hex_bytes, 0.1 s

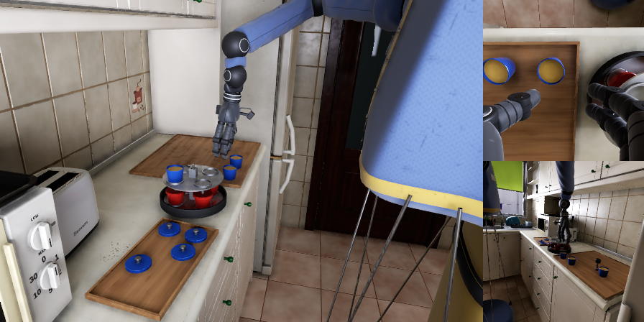R -42 426 1161, -11 99 3, -27 0 -96, 63, tips 0 -43 177, 15 42 178, -15 42 178. Base. Camera 1462, 2 38 93, 100 -4 0

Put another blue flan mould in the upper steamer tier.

82D7AB8758017FA85294A800800800800800800800800800800800800
